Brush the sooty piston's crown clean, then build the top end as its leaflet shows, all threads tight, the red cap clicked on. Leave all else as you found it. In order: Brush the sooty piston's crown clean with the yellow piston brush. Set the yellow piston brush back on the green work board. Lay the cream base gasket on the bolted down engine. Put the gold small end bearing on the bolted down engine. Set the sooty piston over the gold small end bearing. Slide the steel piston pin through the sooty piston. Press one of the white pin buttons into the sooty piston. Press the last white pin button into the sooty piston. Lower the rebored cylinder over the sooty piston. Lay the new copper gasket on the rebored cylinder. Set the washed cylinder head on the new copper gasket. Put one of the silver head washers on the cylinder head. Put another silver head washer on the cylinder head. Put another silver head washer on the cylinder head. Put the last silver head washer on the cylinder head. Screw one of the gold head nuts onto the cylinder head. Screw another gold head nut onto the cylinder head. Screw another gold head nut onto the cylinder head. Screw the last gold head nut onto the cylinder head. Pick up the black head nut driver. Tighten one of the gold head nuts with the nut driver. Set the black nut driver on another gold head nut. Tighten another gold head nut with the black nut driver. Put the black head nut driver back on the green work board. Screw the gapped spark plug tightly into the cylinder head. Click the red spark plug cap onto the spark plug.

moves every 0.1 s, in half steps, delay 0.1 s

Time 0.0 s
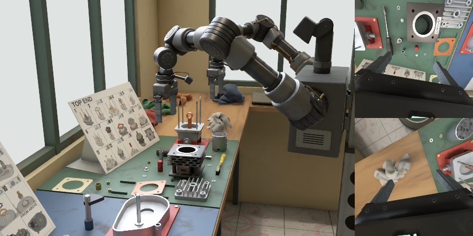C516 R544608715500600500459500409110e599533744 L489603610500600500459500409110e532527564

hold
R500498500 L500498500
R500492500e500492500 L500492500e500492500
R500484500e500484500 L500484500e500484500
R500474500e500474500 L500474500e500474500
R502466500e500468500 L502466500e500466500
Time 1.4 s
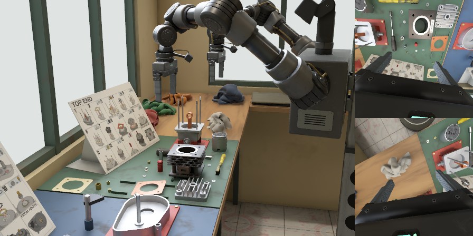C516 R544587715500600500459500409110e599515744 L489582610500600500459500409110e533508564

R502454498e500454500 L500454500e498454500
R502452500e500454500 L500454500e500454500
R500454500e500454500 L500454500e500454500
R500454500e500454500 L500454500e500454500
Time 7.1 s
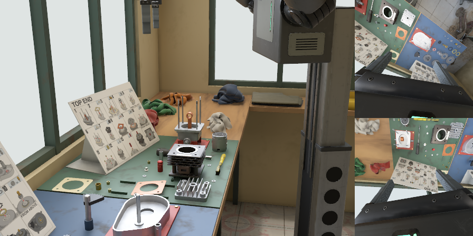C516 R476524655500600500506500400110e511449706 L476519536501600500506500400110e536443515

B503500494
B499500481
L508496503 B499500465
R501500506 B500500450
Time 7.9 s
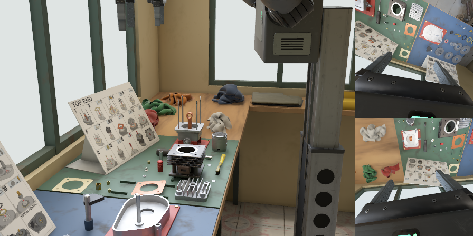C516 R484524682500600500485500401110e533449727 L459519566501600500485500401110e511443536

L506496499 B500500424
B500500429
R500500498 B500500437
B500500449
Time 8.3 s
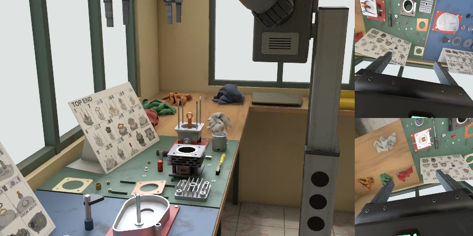C516 R499523704500600500467500406110e550449738 L452518595500600500467500406110e498443553

L498500496 B500500463
R499498494 B500500477
R499498492
L501500492
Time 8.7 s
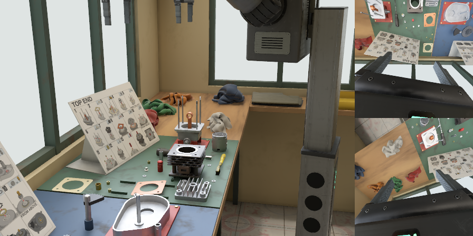C516 R508524717500600500456500410110e564449744 L449519613500600500456500410110e491443565

hold
hold
L500500502
hold
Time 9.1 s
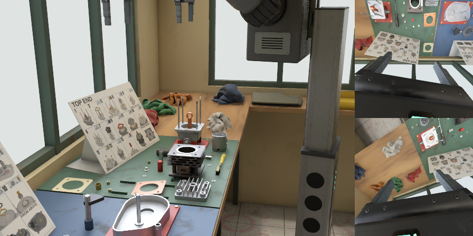C516 R508523716500600500456500410110e564449744 L449519612500600500456500410110e490443565

hold
hold
hold
hold
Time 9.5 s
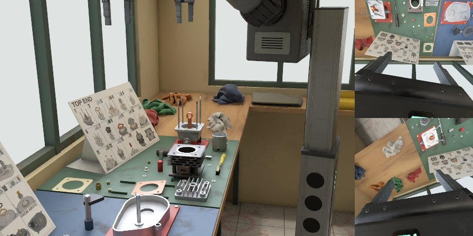C516 R509523716500600500456500410110e564449744 L449519613500600500456500410110e491443565

hold
R502506504500494500500 L502506498500506500500
R505512507500486500500e508494501 L505512493500512500500
R511522511500472500500e516486502 L508524483500522500500
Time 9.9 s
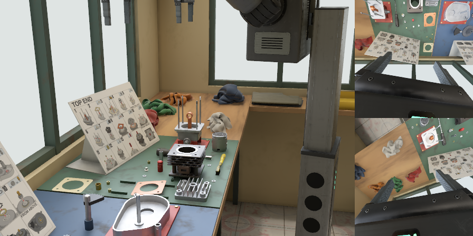C516 R508524716500600500458500409110e564449744 L449519612500600500454500411110e490443564

R514532516500460500500e520482502 L511536473500534500500
R518546522500444500500e518496514 L517552462500550500500
R521560529500430500500 L519566454500562500500
R524566533500420500500 L522576448500570500500e484544434
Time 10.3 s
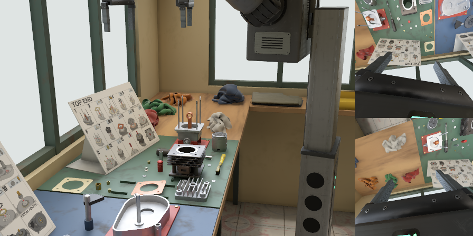C516 R511531720500600500486500401110e567448746 L452527607500600500434500425110e489446557

R526570537500416500500 L524582446500576500500e480554429
R526572535500414500500 L525584444500578500500e478564427
R526570535500414500500 L525584443500578500500e484560434
R526570533500414500500 L525584443500578500500e485566436
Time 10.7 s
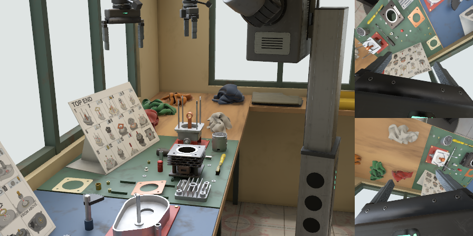C516 R515543726500600500533500405110e569452751 L455540598500600500409500459110e486454547

R526570533500414500500e509552543 L525584443500578500500e489566438
R526570535500416500500e509562547 L525584443500578500500
R526572537500414500500e511560544 L525584444500580500500e499564443
R526572537500414500500e512556538 L527584445500580500500e501570444
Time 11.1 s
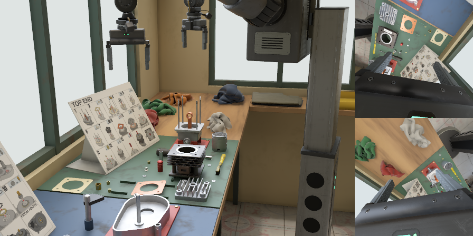C516 R520556732500600500578500437110e570461758 L460556587500600500400500509110e484466535

R526570535500414500500e513564540 L525584443500578500500e502570446
R526570533500414500500e514562538 L525584441500578500500e507574444
R526570533500416500500e514554532 L525584443500578500500e510572449
R526568535500418500500e517556530 L524580446500576500500e514574449
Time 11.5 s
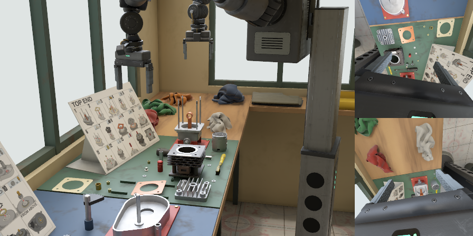C516 R525569739500600500599500489110e572472766 L465572577500600500418500557110e485479524

R524566533500420500500e519554528 L522574448500570500500e518564454
R521556529500432502500e517548524 L519560458500558502500e521554462
R517546524500444502500e518546520 L516550466500548502500e516546470
R512530516500462500500e514534516 L511534475500534502500
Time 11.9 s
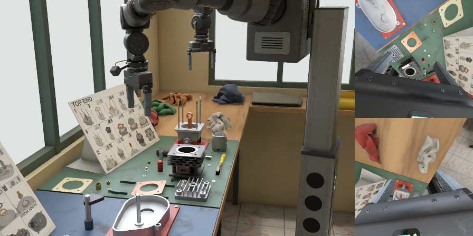C516 R529582745500600500592500538110e575482771 L469586567500600500452500588110e488492516

R507520511502476500500 L506522485500520500500
R504510504502488500500 L503510492500510500500
hold
hold
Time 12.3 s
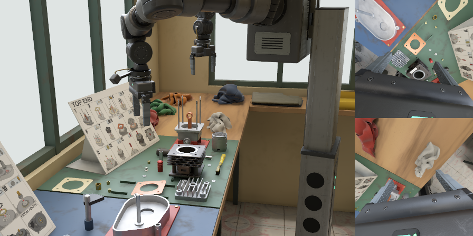C516 R531586747500600500583500556110e577487773 L471591564500600500467500594110e490496513

hold
L507504505498506500460
L515508512498514500460
L531518524496526500460
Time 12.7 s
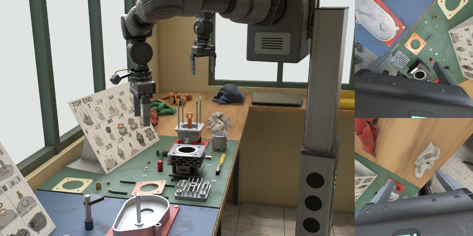C516 R531586747500600500583500556110e577487773 L471592564500600499470501595107e490496513

L546524536494540497460
L565536548490556497460
L578542559488568497460
L587546565488574497468e433522623
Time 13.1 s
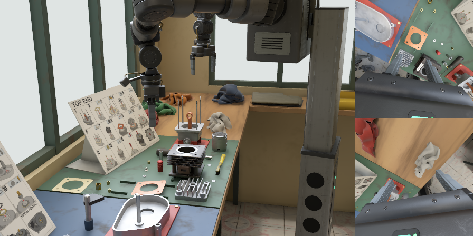C516 R531586747500600500583500556110e577487773 L480597571501600495498505600051e484497520

L591548569488578497500e432532647
L591548567487578494500e440544666
L591548567487580492500e455556680
L591548567487578490500
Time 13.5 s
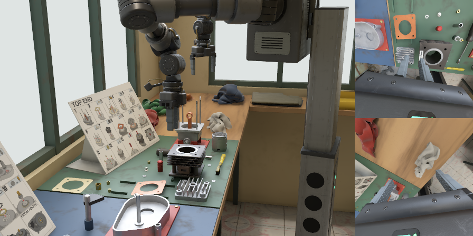C516 R531586747500600500583500556110e577487773 L497606584498599486546513588026e472503546

L591548567487578488500
L591548567486578486500
L589548567486578486500
L591548567484576486500e553570681
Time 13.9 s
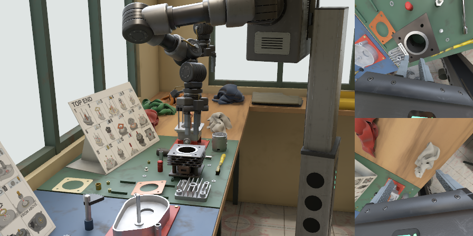C516 R531586747500600500583500556110e577487773 L514615596497598478584514552026e469516582

L589548567484574484500e572550680
L587550565484574484500e584548663
L581554562486570484500e587552633
L569556550489558487500
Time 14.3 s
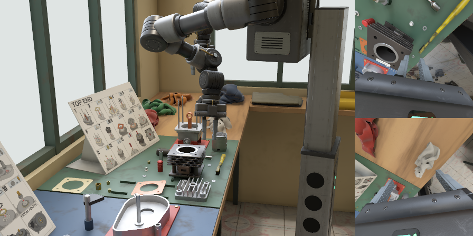C516 R531586747500600500583500556110e577487773 L532626610494595469600506499026e485531621

L548552536491542489500
L530542522495526493500
L517528512496516496500
L507514507
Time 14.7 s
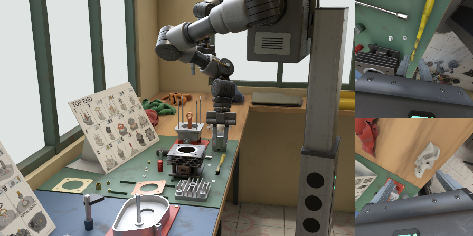C516 R531586747500600500583500556110e577487773 L539634616492594467597500477026e494538629

hold
hold
hold
L500500498
hold
